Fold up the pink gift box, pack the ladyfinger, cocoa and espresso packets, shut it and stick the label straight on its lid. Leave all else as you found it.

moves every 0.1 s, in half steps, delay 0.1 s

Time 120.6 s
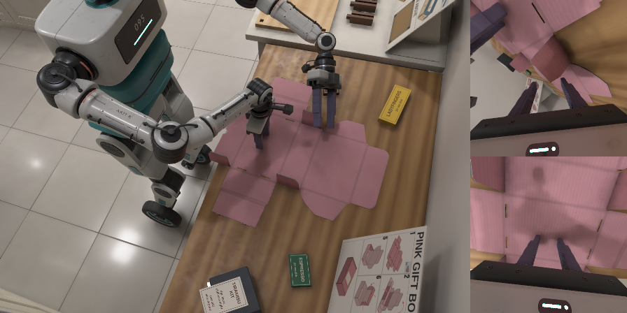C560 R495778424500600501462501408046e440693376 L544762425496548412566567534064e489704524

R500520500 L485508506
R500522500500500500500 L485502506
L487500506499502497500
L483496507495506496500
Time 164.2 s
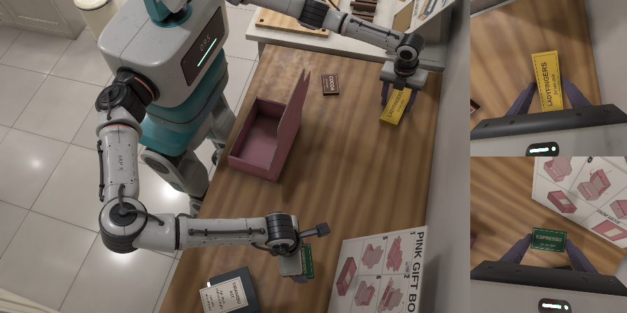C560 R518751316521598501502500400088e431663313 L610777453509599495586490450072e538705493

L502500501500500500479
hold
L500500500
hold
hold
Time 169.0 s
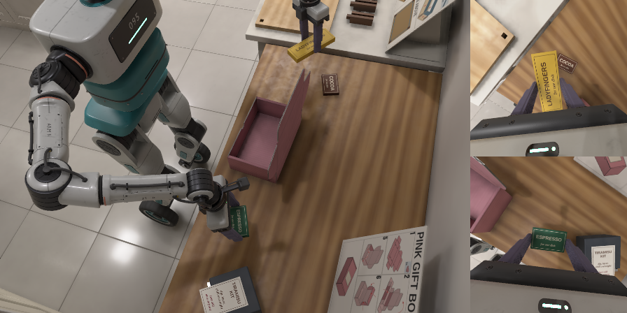C560 R476751344521598502509500400088e390663336 L536742499507599492544489411057e479699555

L441484505502556501500e484484539
L445488494502556501500e493478527
L450494480501556503500e500482513
L455496465501554503500e506494494
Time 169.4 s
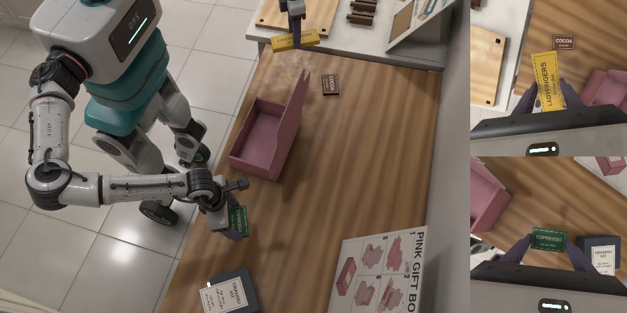C560 R476751344521598502509500400088e390663336 L523739499504600491503491400057e477695562

L460502450502554501500e515500476
L466504439503554499500e522492467
L469508430500554500500e523498459
L471510424500554500500e525504447
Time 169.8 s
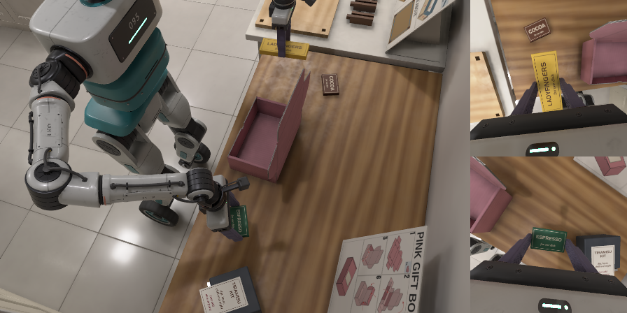C560 R476751344521598502509500400088e390663336 L515740488500600492462493408057e481694555

L474512423500554500500
L474510423501554498500e524500438
L472510422501554498500e523488440
L472510422500554500500e520490435
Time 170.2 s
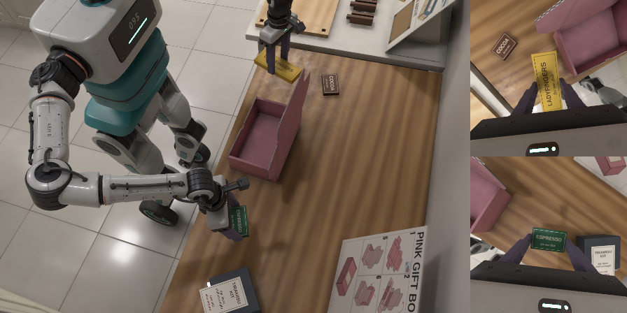C560 R476751344521598502509500400088e390663336 L508743470497600494427494432057e486694541

L474510423500554500500e515498431
L474510423501554498500
L472510422501554498500
L472510422500554500500
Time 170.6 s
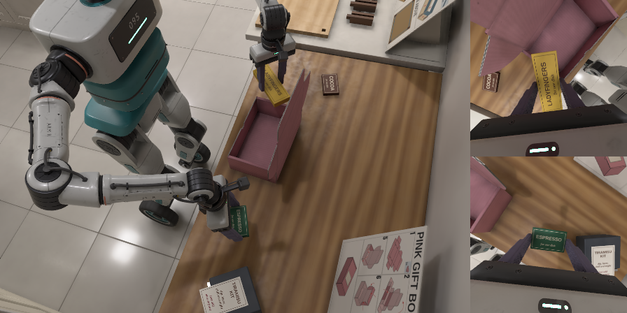C560 R476751344521598502509500400088e390663336 L502745453495600497405494468057e489694524

L474510423500554500500
L474512423501554498500
L474510423499554497500
L475512426499552497500
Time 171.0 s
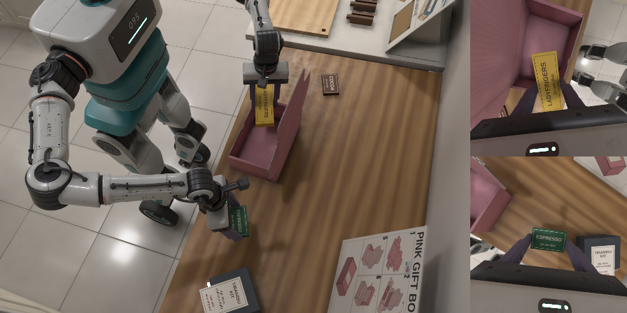C560 R476751344521598502509500400088e390663336 L496748436494600501401494510057e488693506

L479522440500540500500
L485528457500528500500
L493520478498516499500
hold
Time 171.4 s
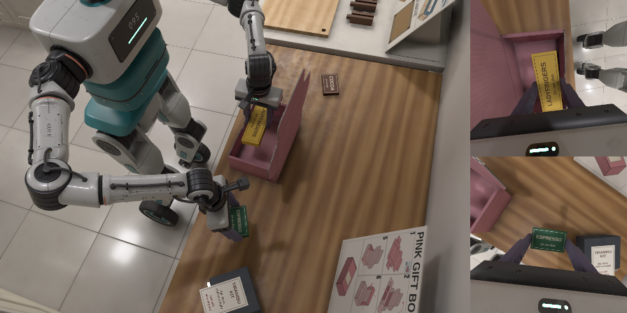C560 R476751344521598502509500400088e390663336 L492752424495600503408494538057e485693496

hold
hold
L503530499500500500500
L503562499500502500500
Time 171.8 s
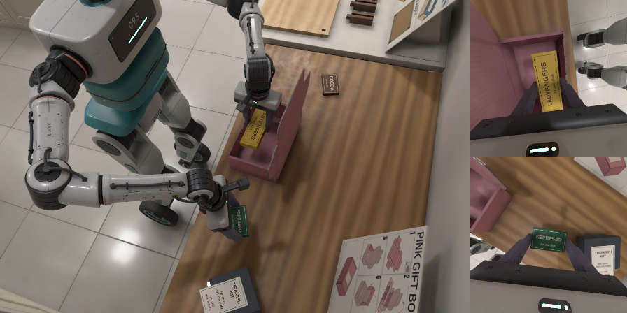C560 R476751344521598502509500400088e390663336 L492753424495600502408495538057e485694497

L503574499500504500500
L505568498501504498500
L503558497e492514497
L501546498500502500500e494510498
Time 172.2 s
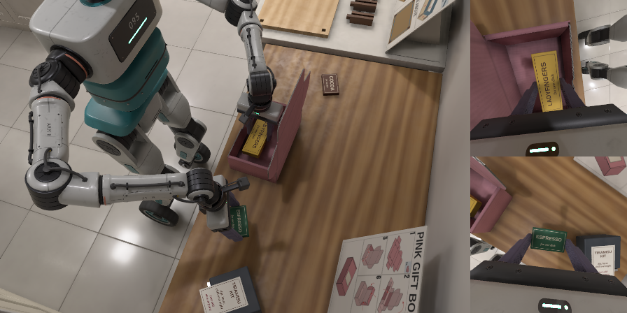C560 R476751344521598502509500400088e390663336 L493769423495600503409494541057e482700495

L502532501e494514500
L500524500e494512500
L500514500
L500504500
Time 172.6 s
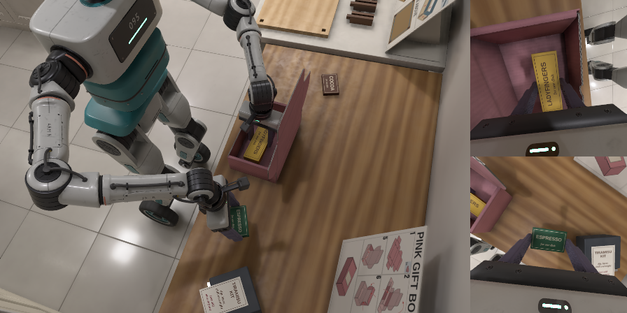C560 R476751344521598502509500400088e390663336 L493776423495600503409494541057e481702495

hold
hold
L500500500
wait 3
L500500500500500500510
hold
hold
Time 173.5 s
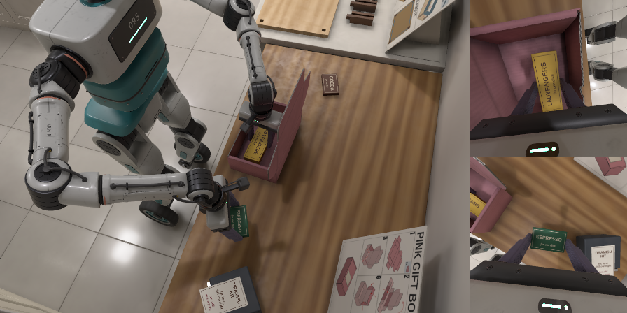C560 R476751344521598502509500400088e390663336 L493776423495600503409494541057e481702495

hold
hold
hold
L500458500
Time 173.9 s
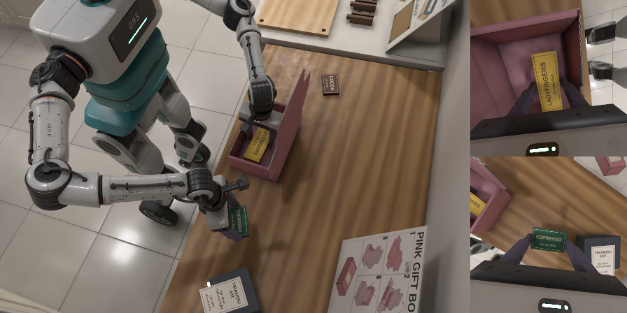C560 R476751344521598502509500400088e390663336 L493776423495600503409494541067e481702495

L500416500
L502400501
L502404505500498500500
L510426527498488499500
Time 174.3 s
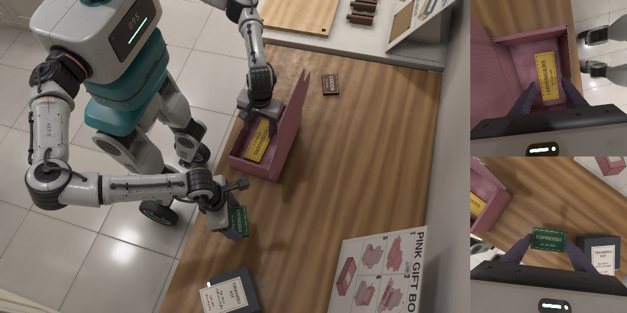C560 R476751344521598502509500400088e390663336 L493756424496600502409495541067e485694496

L520452551499476497500
L531478576499464497500e520496577
L536496591497456497500e516502601
L538502598497454497500e508508606
